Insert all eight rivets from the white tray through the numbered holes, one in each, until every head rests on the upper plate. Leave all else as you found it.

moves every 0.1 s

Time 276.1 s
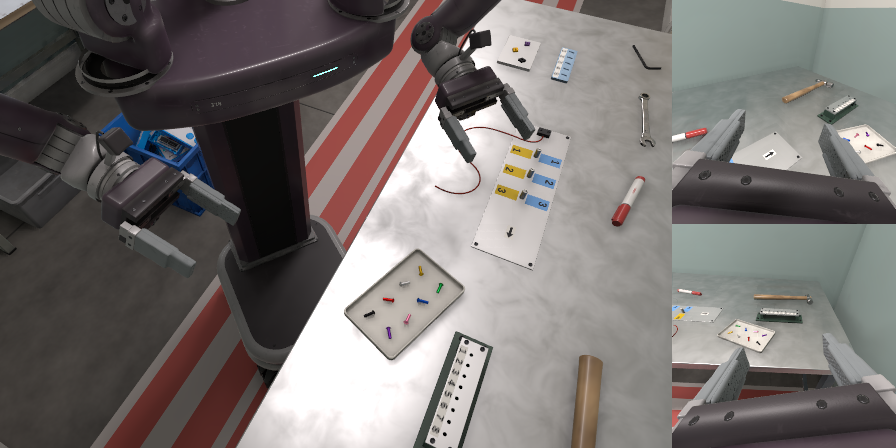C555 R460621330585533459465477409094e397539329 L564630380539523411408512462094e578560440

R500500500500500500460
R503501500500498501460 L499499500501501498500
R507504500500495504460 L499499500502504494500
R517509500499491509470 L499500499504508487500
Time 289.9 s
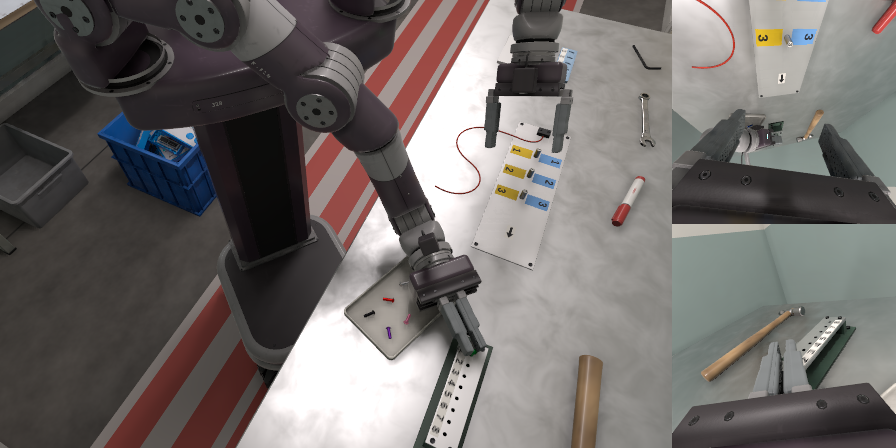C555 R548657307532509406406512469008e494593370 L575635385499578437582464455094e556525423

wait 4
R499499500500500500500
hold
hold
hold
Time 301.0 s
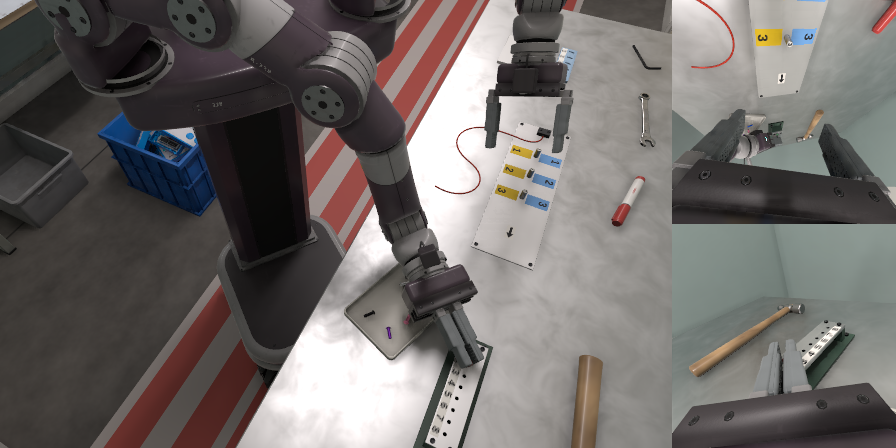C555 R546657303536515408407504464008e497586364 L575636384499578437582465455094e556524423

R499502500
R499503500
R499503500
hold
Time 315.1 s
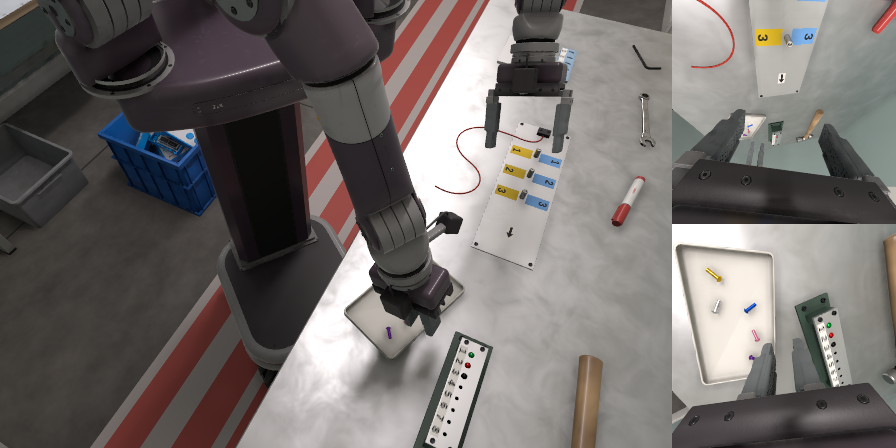C555 R528658319526596490583473451024e485543344 L575635384499578437582464455094e556524423

R476510513503458517500
R477511511501462516500
R480511508500467514500
R485510506499475511500
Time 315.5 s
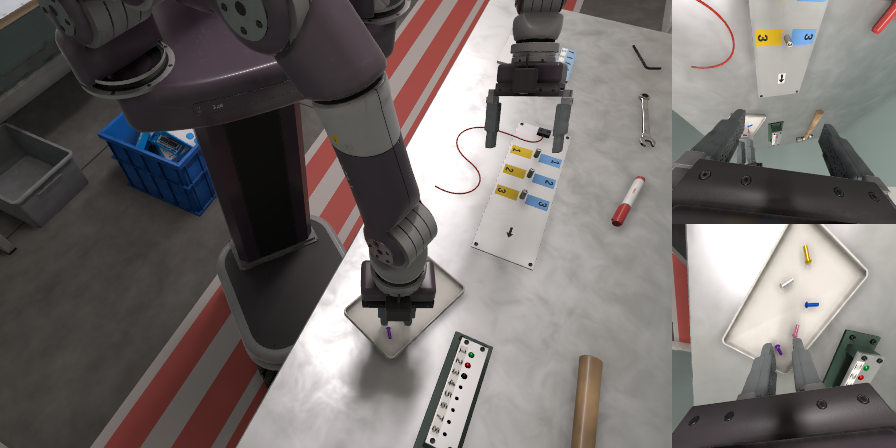C555 R520663323506600500600494502024e486546342 L575636385499578437582465455094e556524423

R490509504499484508500
R494506502499491505500
R497502501
hold
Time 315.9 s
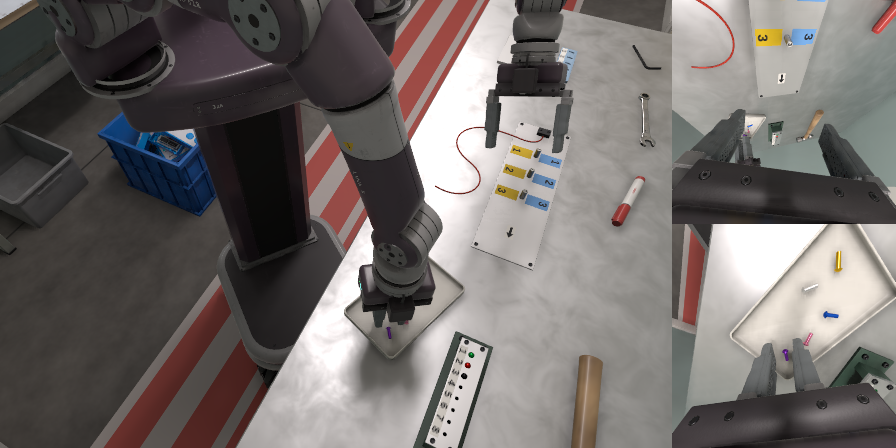C555 R518665323499600500599501513024e488548343 L575636384499578437582465455094e556524423

R499500501500500500500
hold
R499499500
R499500500500500500494
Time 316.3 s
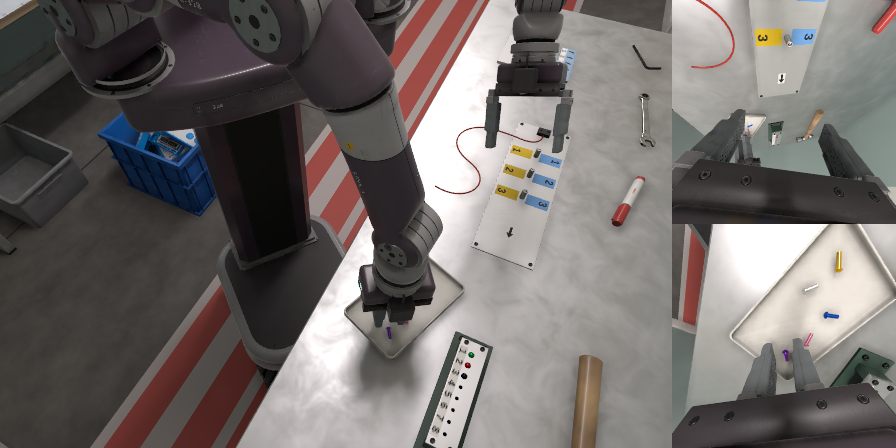C555 R518665323499600500599501514020e488549343 L575636385499578437582465455094e556524423

R499502500
R498504500
R498504500500499499500
R499505501
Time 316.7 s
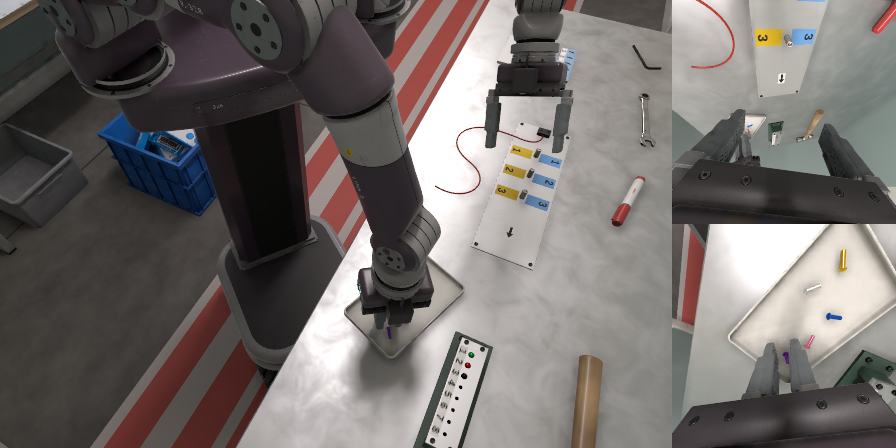C555 R518667323500600500599500515018e488550343 L575636384499578437582465455094e556524423

R499505501
R499504500
R499504500
R499503500
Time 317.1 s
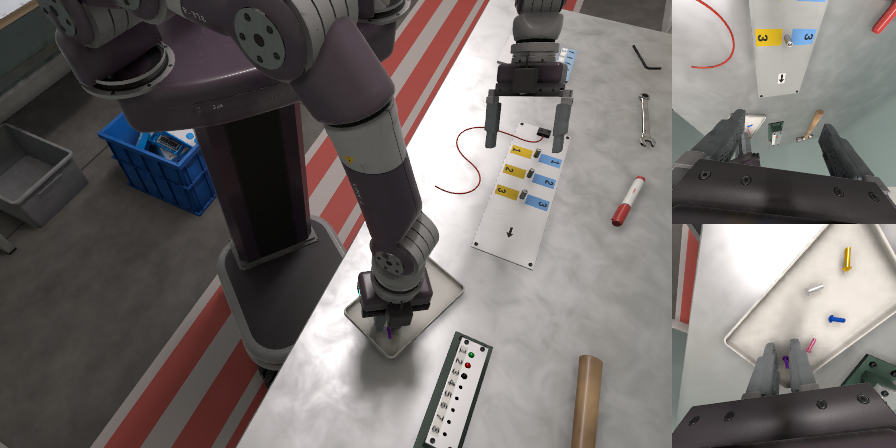C555 R518670323500600500599500515018e489552342 L575636385499578437582465455094e556524423

hold
hold
R499499501500500500482
hold
hold
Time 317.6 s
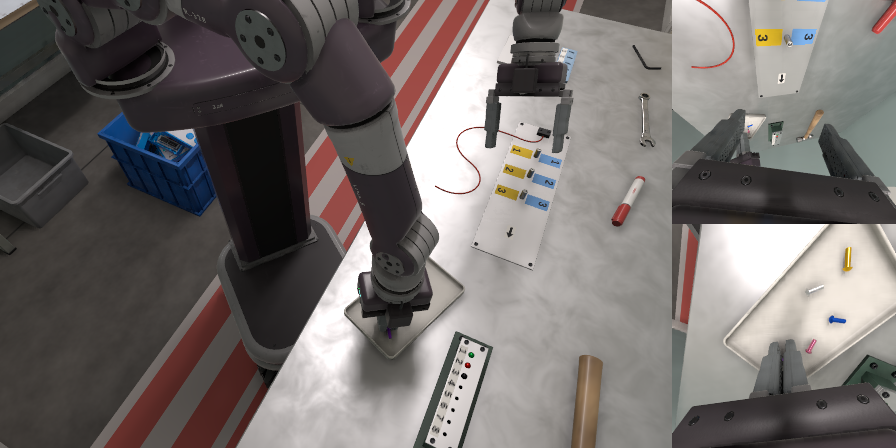C555 R518670323500600500599500515007e489553342 L575635385499578437582465455094e556524423

hold
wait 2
R499493500500501500500
R501486499500503499500
R504480498500510496500
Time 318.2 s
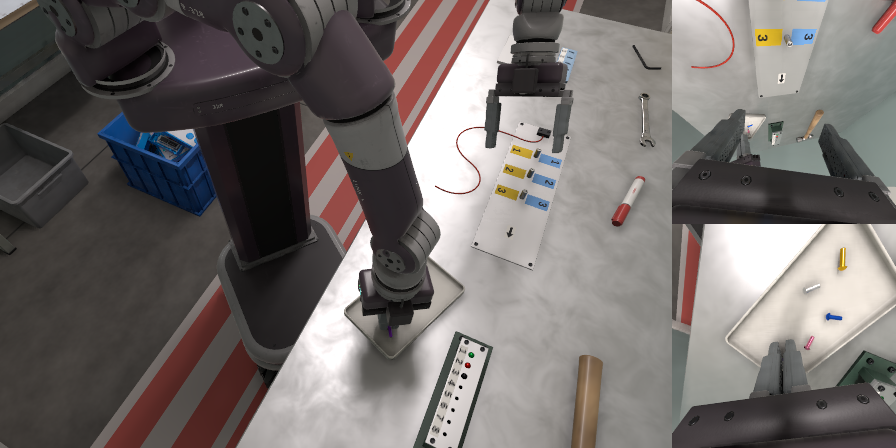C555 R518667323500600500599500513007e488550343 L575636384499578437582465455094e556524423

R508478496501518492500
R514482492501527488500
R518487489501535486500
R520489487500540484500
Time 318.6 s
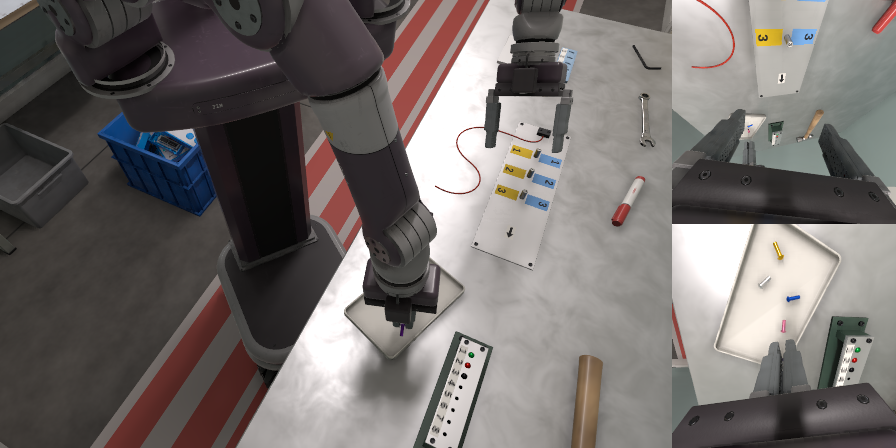C555 R524660320516599498595484473007e485544342 L575635385499578437582465455094e556525423

R521489485499543483500
R521489484495544482500
R520489484491544482500
R517489483489542480500
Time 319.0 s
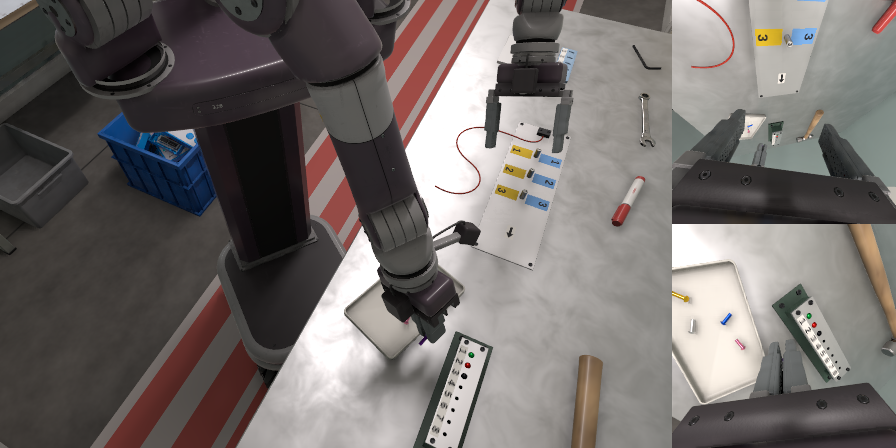C555 R534655313533591475552460424007e486543346 L575635384499578437582465455094e556524423

R515489483488540478500
R512489484489536475500
R509491485491533471500
R508492486492530467500
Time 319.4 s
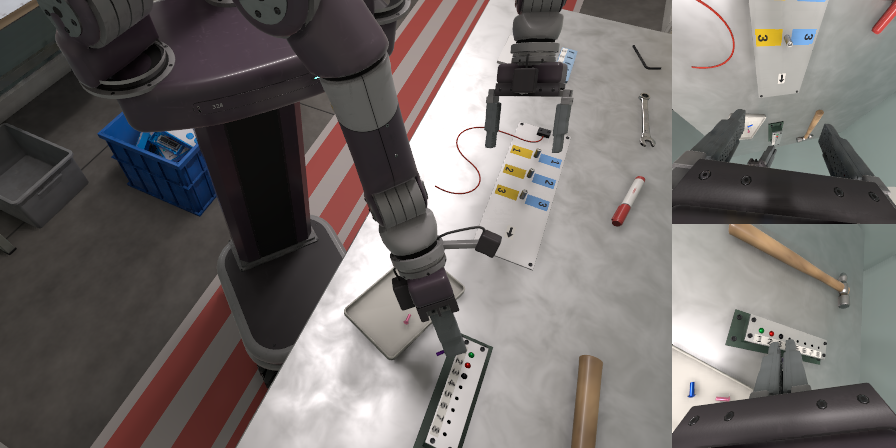C555 R539651305540571442487442420007e487549353 L575636385499578437582465455094e556524423

R507494486492527465500
R505497487492525462500
R503499488493523461500
R501502490494519462500
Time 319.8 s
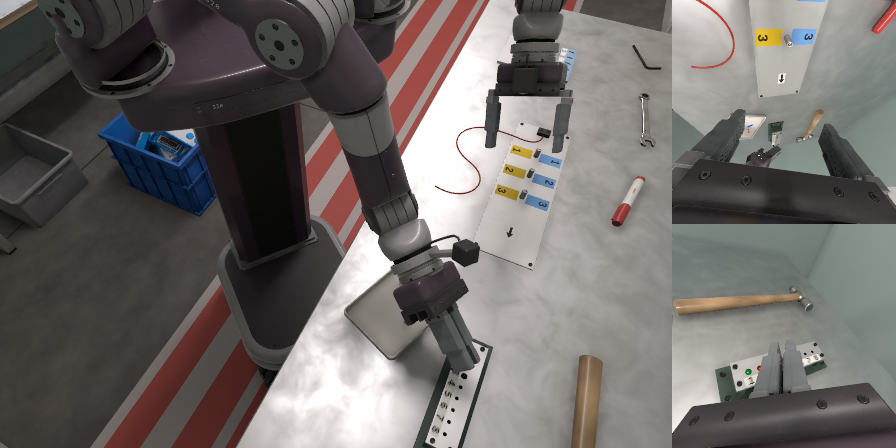C555 R542650299544541420430459441007e489565357 L575635385499578437582465455094e556524423

R499505491494516465500
R499506494495512472500
R499507497497508479500
R498506499498504487500
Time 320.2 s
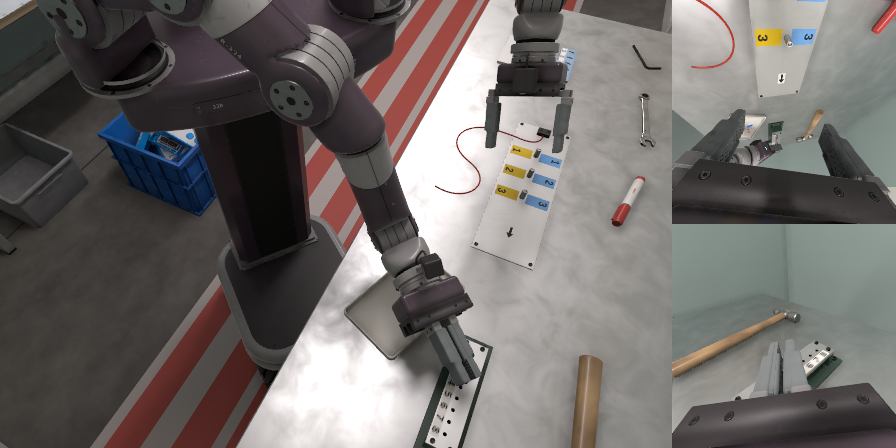C555 R542653295539517410409491459007e489582360 L575635384499578437582465455094e556524423

R498504500499501493500
R499502500500500497500
hold
hold
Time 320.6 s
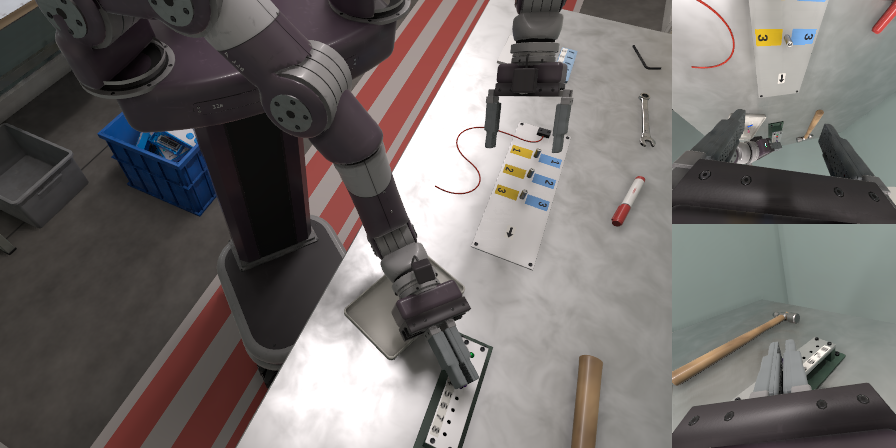C555 R542654295539514409408497460007e489586360 L575636385499578437582465455094e556524423

R499499501
hold
R499500501499500498500
R499502502498500496500
R499503502498500497500
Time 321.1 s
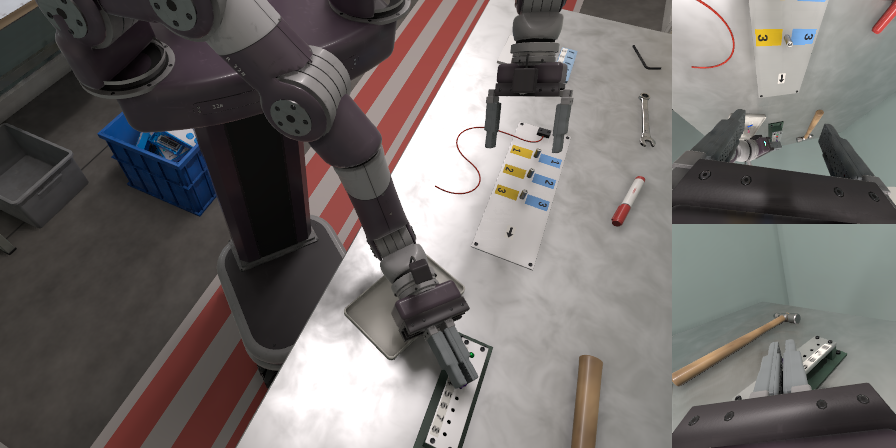C555 R542655296539511409408499460007e489588360 L575636385499578437582465455094e556524423

hold
R499500501
R498500501
R497500500
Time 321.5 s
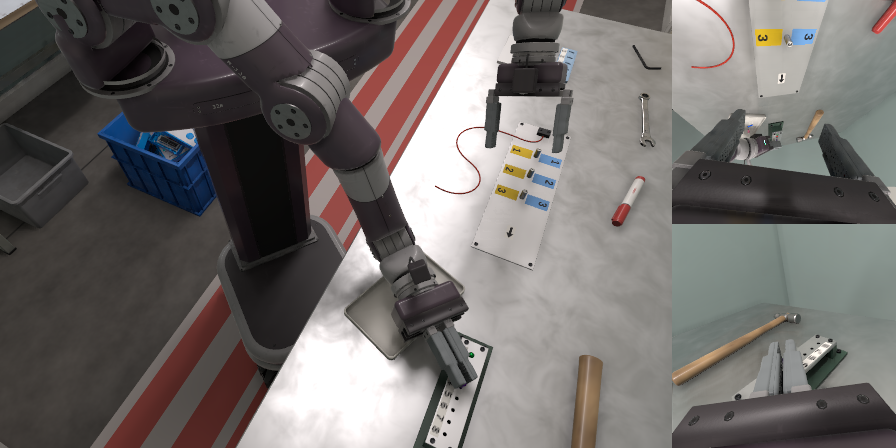C555 R542655296539510409408499460007e488589361 L575635385499578437582465455094e556524423

R498500499
R500500500
R500500501
R499500501
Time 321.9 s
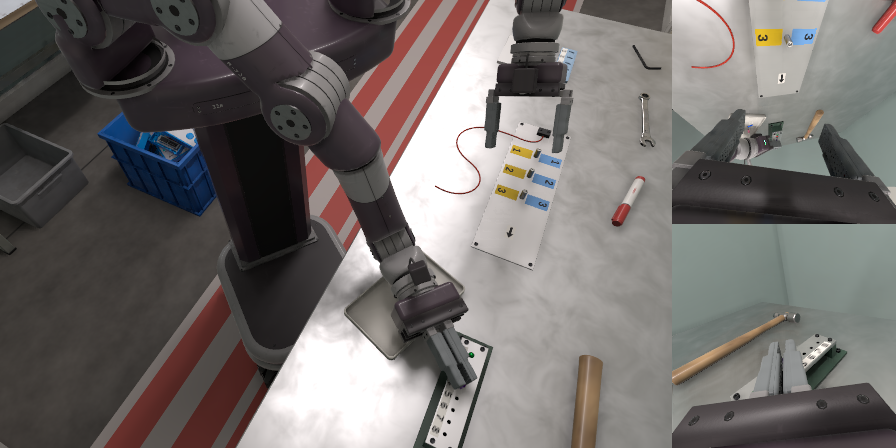C555 R542656296539511409408499461007e488590361 L575636384499578437582465455094e556524423

hold
hold
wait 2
R499499501500500499507
R498500501
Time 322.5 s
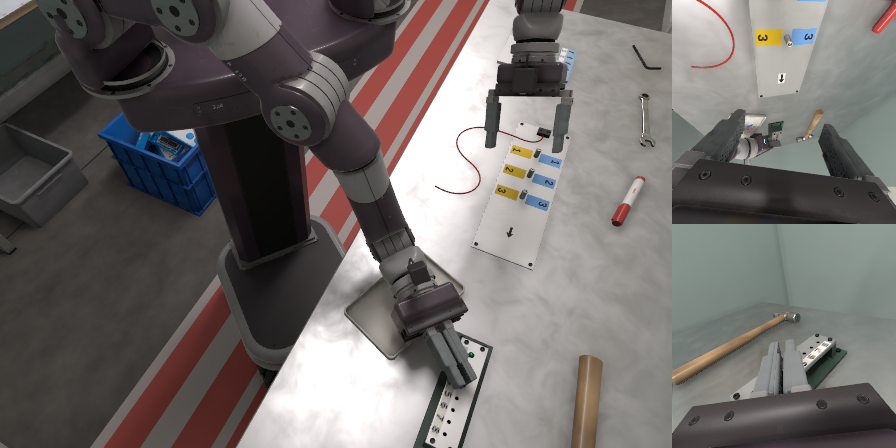C555 R542656296539511409408499460008e488590361 L575635384499578437582465455094e556524423

R499501500501500500500
R499502500501500500500
R499502500
R499502500
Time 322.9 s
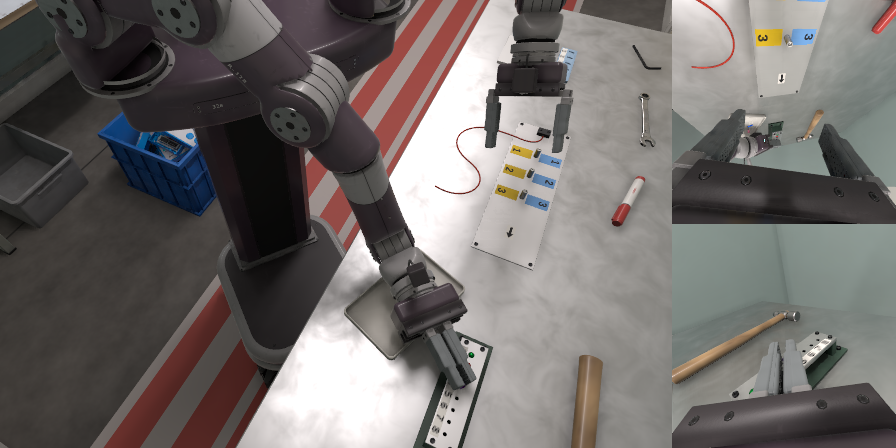C555 R542657296539511409408500460008e488591361 L575636385499578437582465455094e556524423

R499502500
R498501501
hold
hold
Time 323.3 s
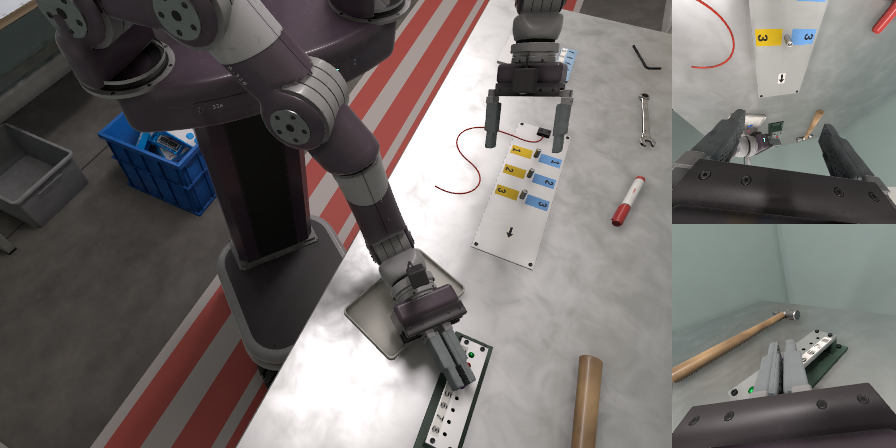C555 R542658295539511409408500460008e488592361 L575636384499578437582465455094e556524423

R499500500500500500510
R499499500500500500506
hold
R499499501
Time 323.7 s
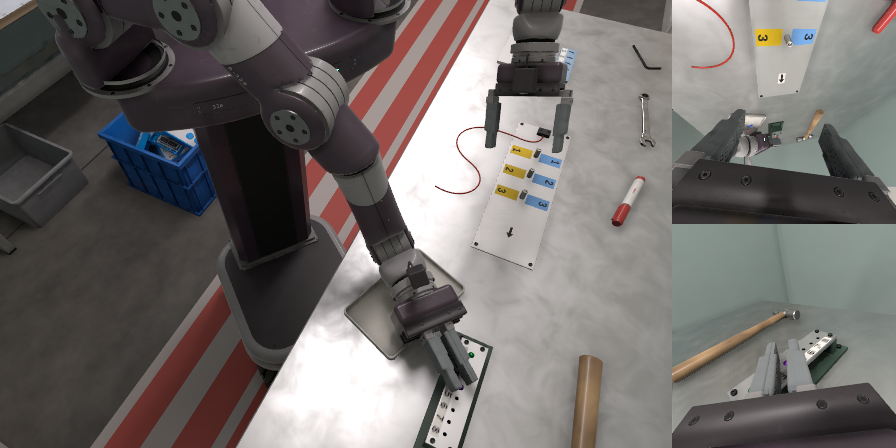C555 R542658295539511409408500460014e488592361 L575635385499578437582465455094e556524423

R499497501
R499493501500499501500
R500489503499498506510
R502485505498495514500
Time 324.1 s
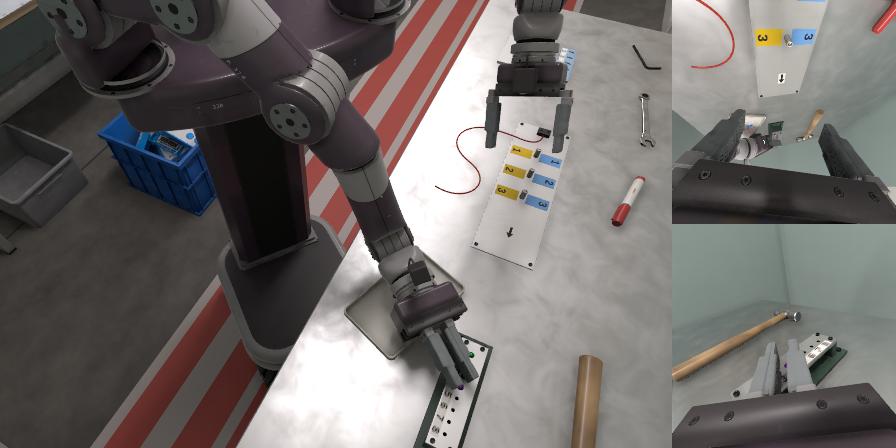C555 R542656296540512409409496459022e489588361 L575636384499578437582465455094e556524423

R503486509496491523500
R504489512495486531500
R505492515494482537500
R504493517494480541500
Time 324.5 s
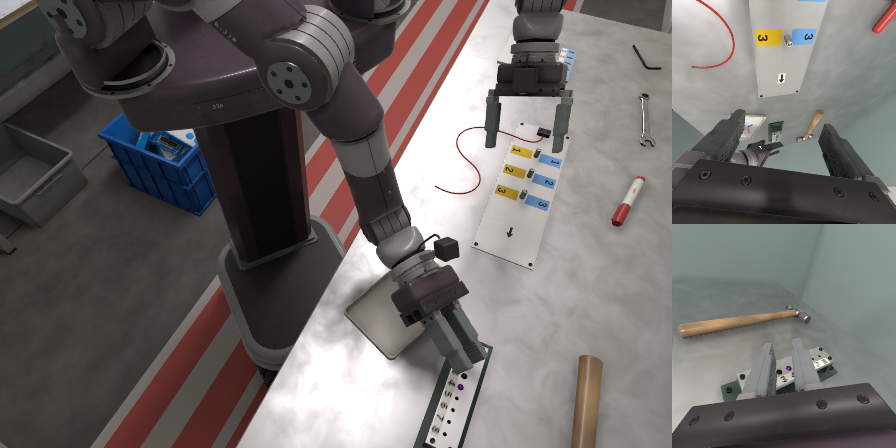C555 R544651301549526417430456444024e489574360 L575636385499578437582465455094e556525423

R503494518494479542500
R502496518494477541500
R500498518495476539500
R498501518495475538500
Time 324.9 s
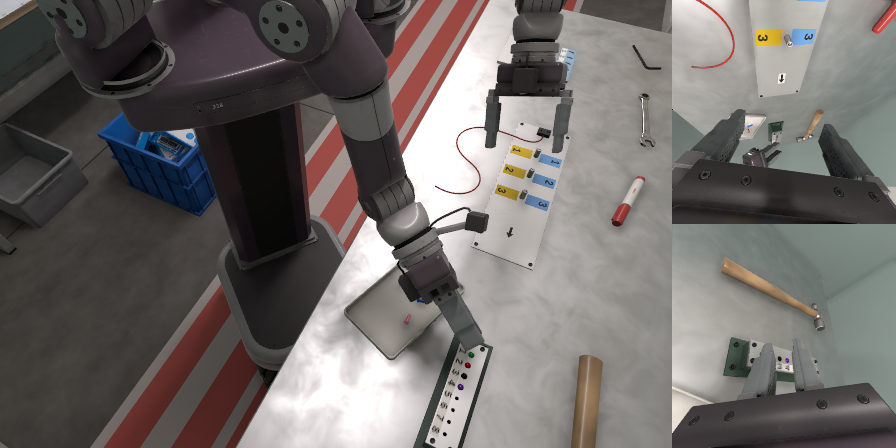C555 R545650309551551430489424436024e490558360 L575636385499578437582465455094e556525423

R498503517496473536500
R497504517497472534500
R495505517498471532500
R494507516499469530500
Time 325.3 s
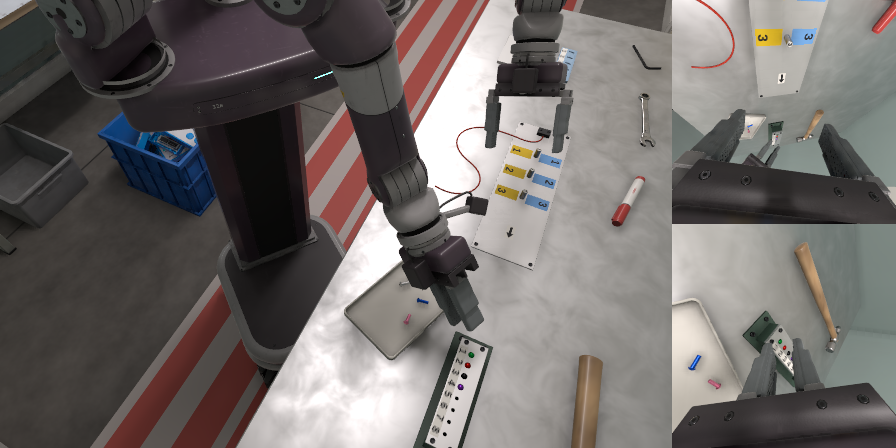C555 R544652317545572447552431450024e490548359 L575636384499578437582465455094e556524423

R493507516500466527500
R492507516501464524500
R490507516503461522500
R488507516505458520500
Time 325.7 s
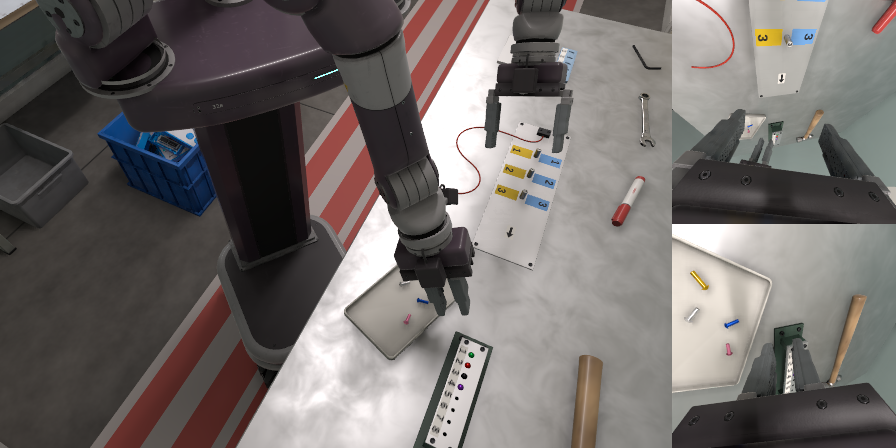C555 R541655324537588470591459491024e490544354 L575636385499578437582465455094e556524423

R486507515505455518500
R485507513504454516500
R485507511502453515500
R485507511500453514500
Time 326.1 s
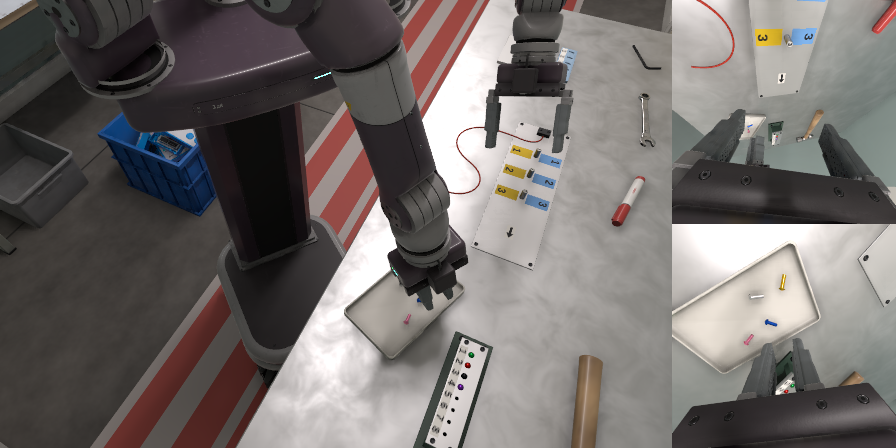C555 R535659329524597496583482552024e490544349 L575635384499578437582465455094e556524423

R485507509498455513500
R487509508497460512500
R490509506496466511500
R492509504497473509500
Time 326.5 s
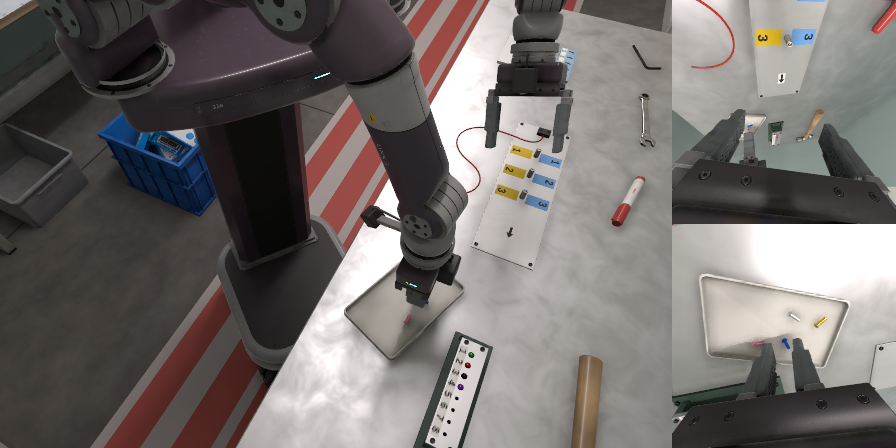C555 R530663333506600501539497592024e492548350 L575636385499578437582465455094e556524423

R494508503498482506500
R496505502499491503500
R498502501499496501500
hold
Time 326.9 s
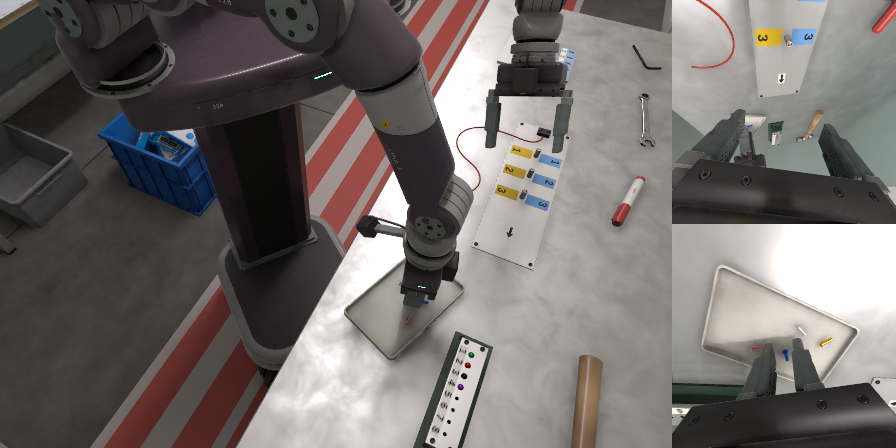C555 R529665333499600500521500598024e494551351 L575636384499578437582465455094e556524423

hold
R499503500500500499494
R498506500
R498507501
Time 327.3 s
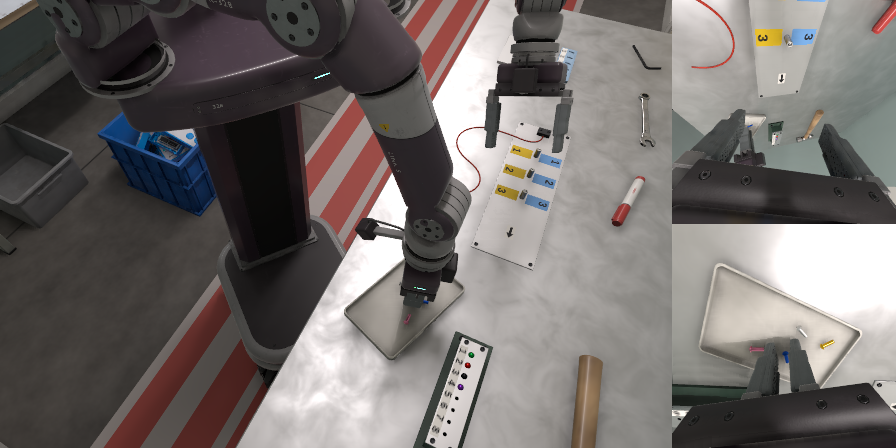C555 R529667333500600500521500598018e494552351 L575636385499578437582465455094e556524423

R499507501
R499505500
R499503500
hold
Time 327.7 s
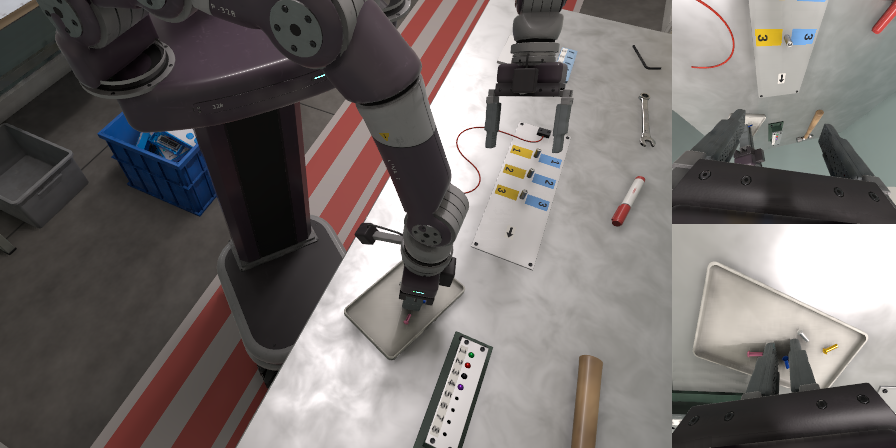C555 R529670333500600500521500598018e494555350 L575636385499578437582465455094e556524423

R499500501499499499500
R499499500499499499482
R499499500500500500500
hold
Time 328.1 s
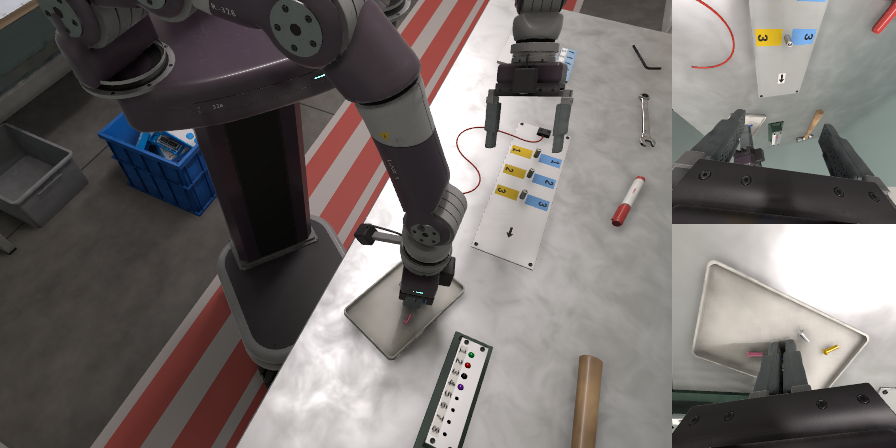C555 R529670333500600499520501598007e494555350 L575635385499578437582465455094e556524423

hold
hold
hold
R499493500500499499500
R499486498499497499500
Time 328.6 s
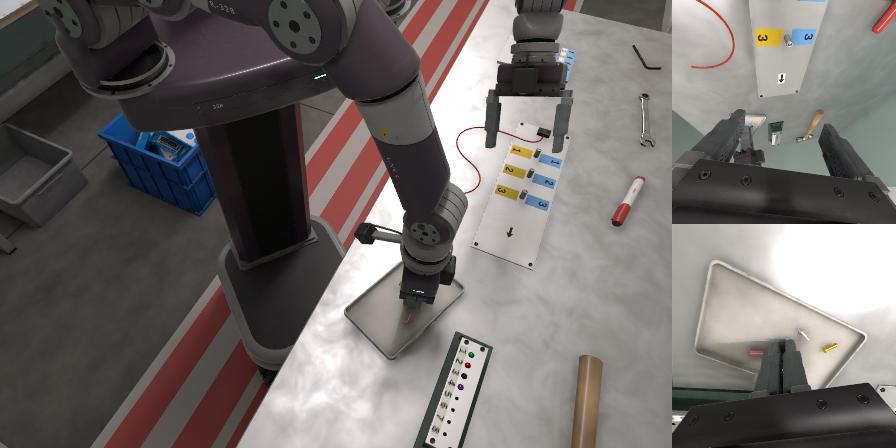C555 R529668333501600499519501598007e494554350 L575636384499578437582465455094e556524423

R499481494496491499500
R501479488493482499500
R502483482490472498500
R504488475488464496500
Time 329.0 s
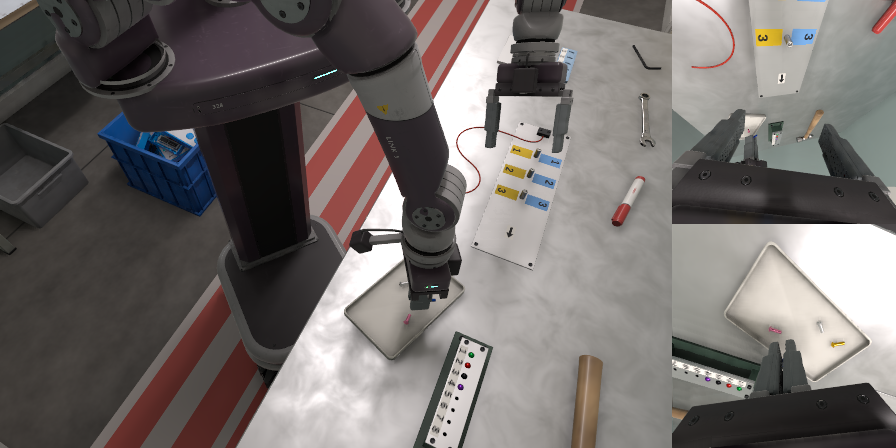C555 R530661327506599489487512598007e492547351 L575636385499578437582465455094e556524423

R506490471486459495500
R507490470485456495500
R507490471485455493500
R509490472485455490500
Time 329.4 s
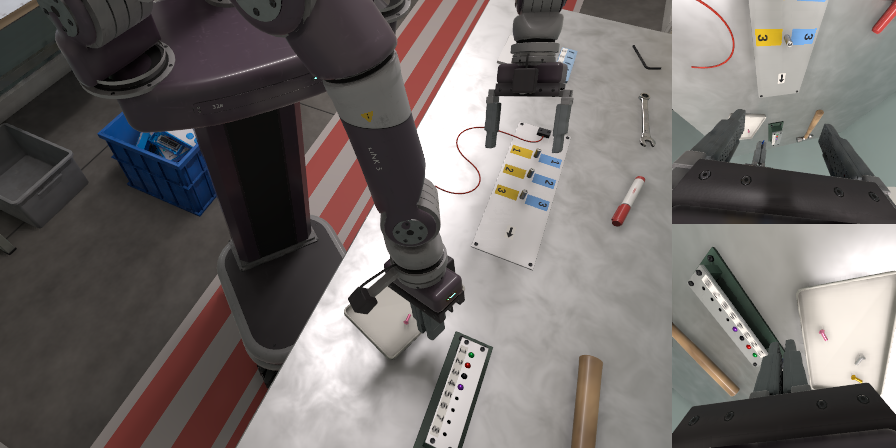C555 R533657314527594479432534564007e488544346 L575636385499578437582465455094e556524423

R509489473484457488500
R509489474483458487500
R508489477481461486500
R506490480478464486500
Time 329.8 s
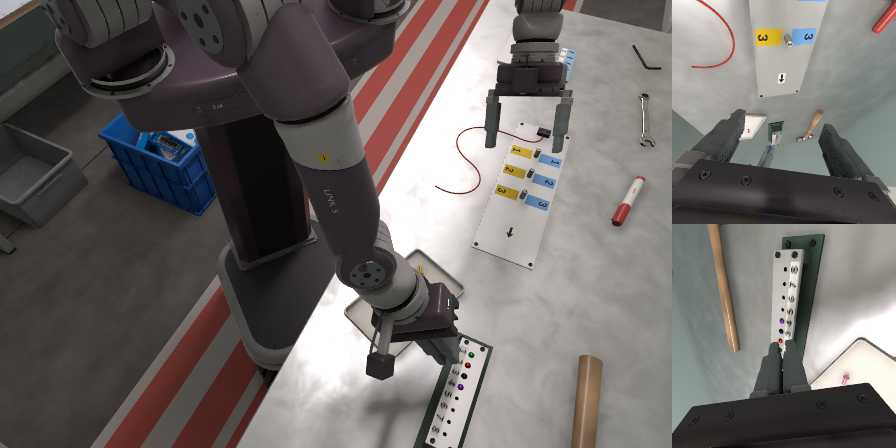C555 R537653304556580481419558504007e480546338 L575635384499578437582465455094e556524423

R506491482475467486500
R505492484472470485500
R504493487470473485500
R503495488467474485500
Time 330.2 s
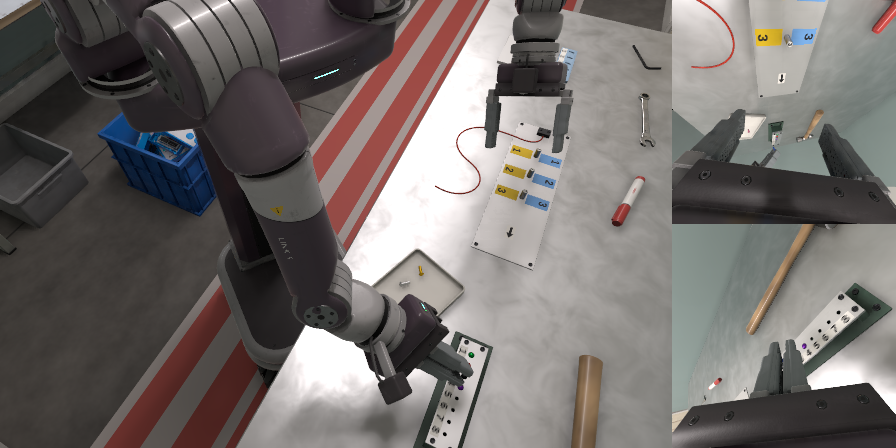C555 R540650297579558482443561444007e473554332 L575635385499578437582465455094e556525423

R502497489465476484500
R501499490463478483500
R500501493464481484500
R499503495468485486500
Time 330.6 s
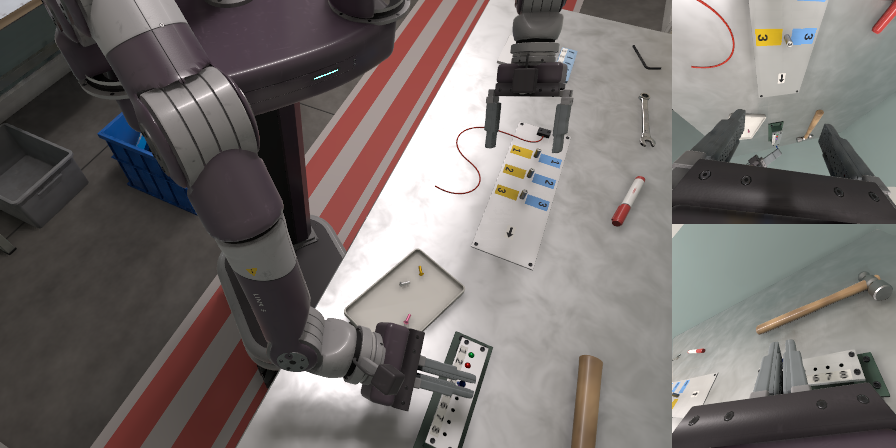C555 R541650293595529487478528407007e467571328 L575635384499578437582465455094e556524423

R498505497474489489500
R498506498480493492500
R498506499487496495500e492527506 Le501500500
R498504500494498497500
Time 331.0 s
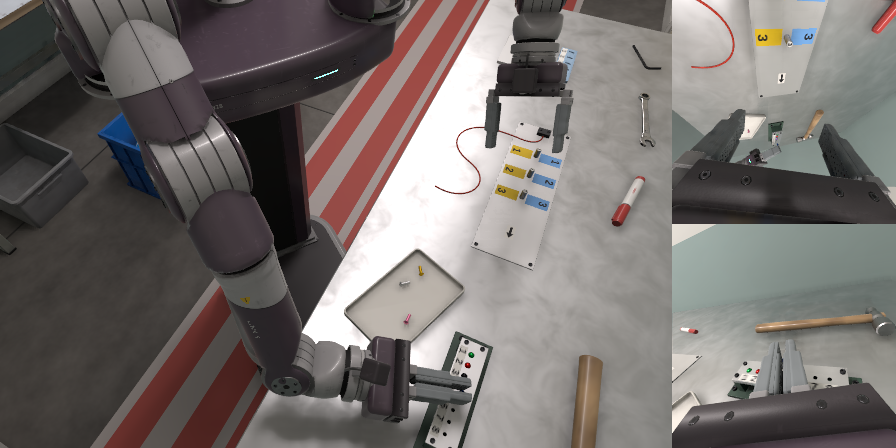C555 R541653292598516491490504401007e463585328 L575635384499578437582464455094e556524423

hold
hold
hold
R499503501
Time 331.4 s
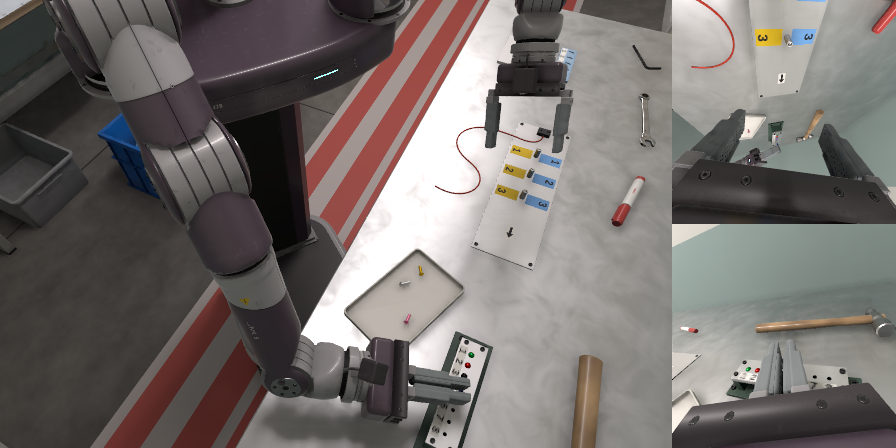C555 R541653292598516491490504401007e463586328 L575635385499578437582465455094e556524423

R499506501499500500500
R499505501
R499503500
R499502500
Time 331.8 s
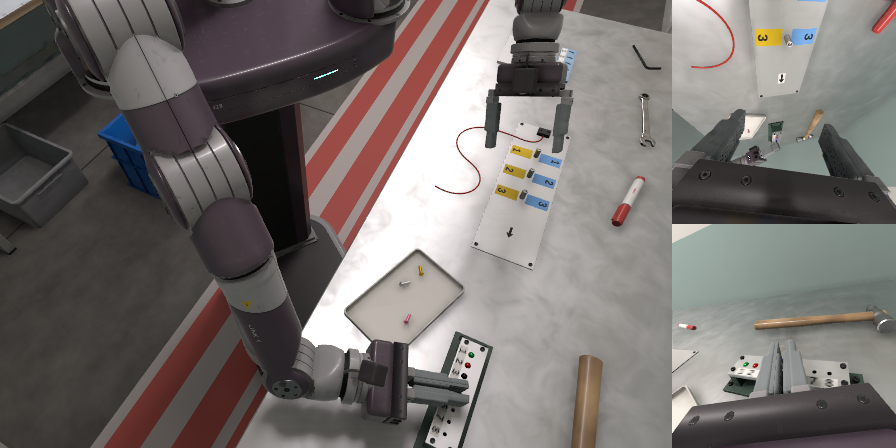C555 R541656292598516491490503401007e463589328 L575635384499578437582465455094e556524423

hold
R499500501
R498500501
R498500500
R498500499
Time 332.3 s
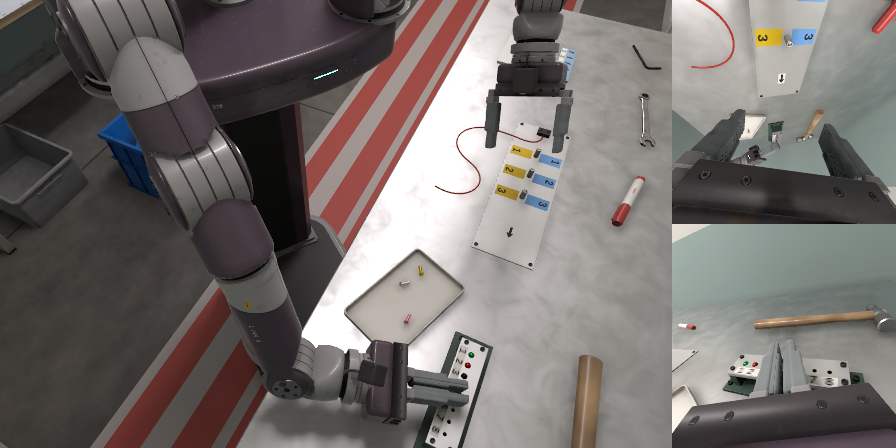C555 R541656293598516491490503401007e463589328 L575636384499578437582465455094e556524423

R499500500
hold
hold
hold
R498500500
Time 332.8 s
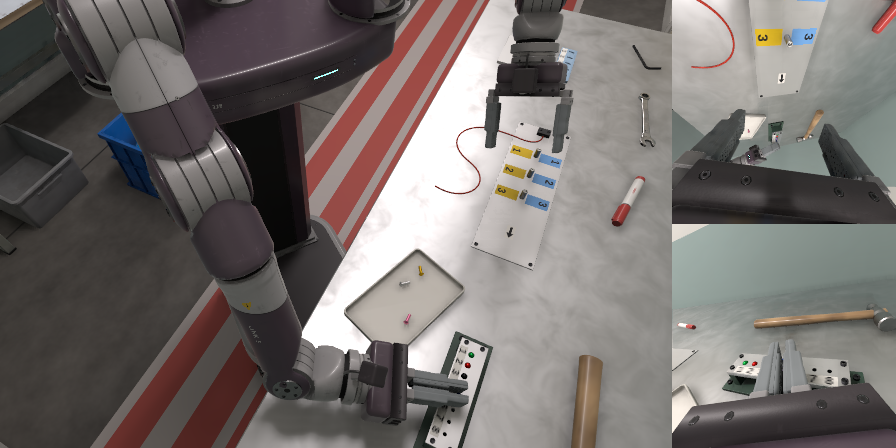C555 R541656293598516491490503401007e463590328 L575636384499578437582465455094e556524423

hold
hold
hold
R499499500500500500507
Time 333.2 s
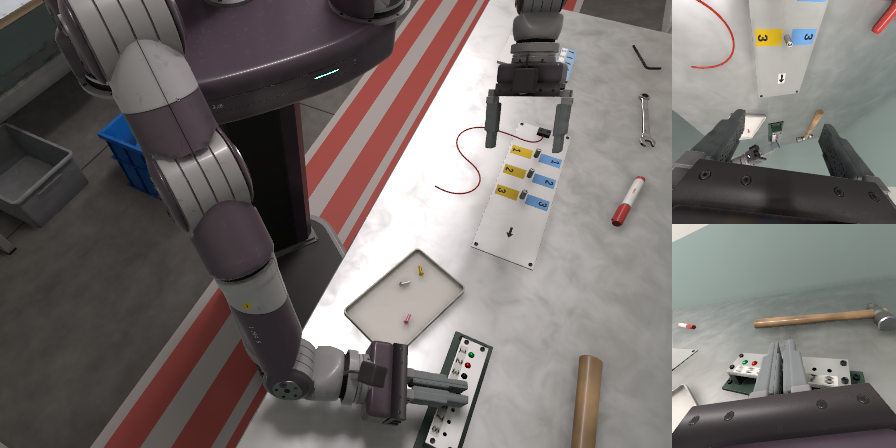C555 R541657293598516491490503401007e463590328 L575636385499578437582465455094e556524423

R499500500501500500500
R499502501
R499503501
R499502501
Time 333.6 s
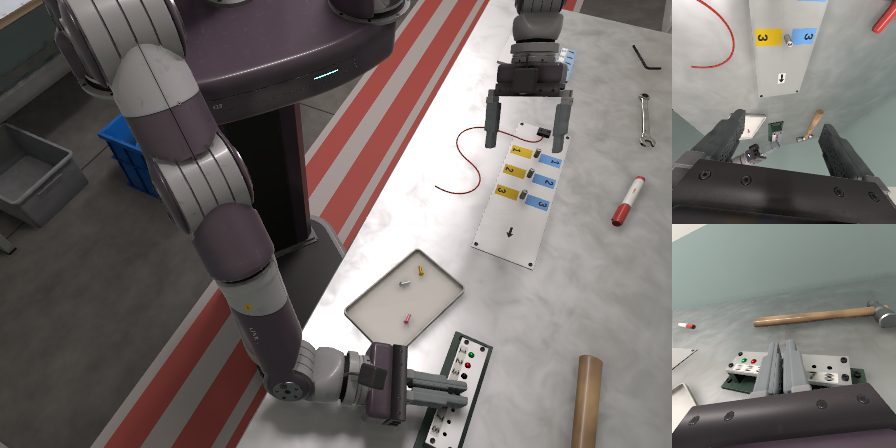C555 R541658293598516491490504401008e463591329 L575636384499578437582465455094e556524423

hold
hold
R499499500500500500510
R499499500500500500506
hold
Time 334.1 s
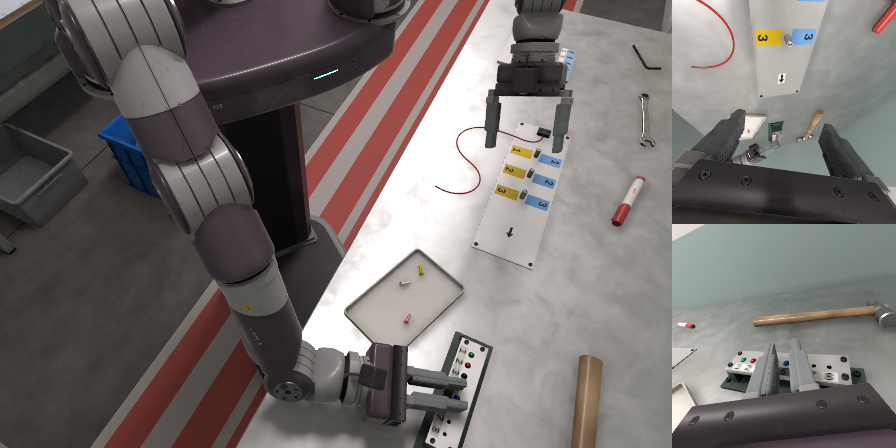C555 R541658292598516491490504401014e463592329 L575635385499578437582465455094e556524423

hold
R498498501
R498495501501500501500
R499491501503501502510
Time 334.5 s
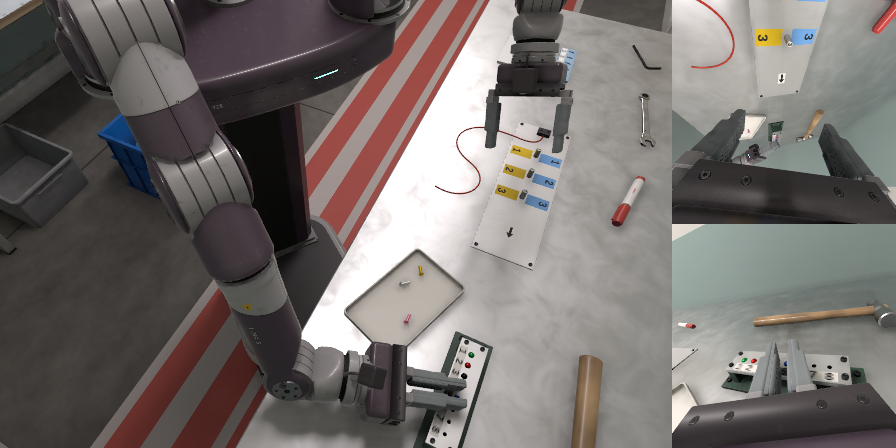C555 R541657293598517491490505401014e463590328 L575636384499578437582465455094e556524423

R499487502508504505500
R498486504514506509500
R496487506520510515500
R495490509526515521500
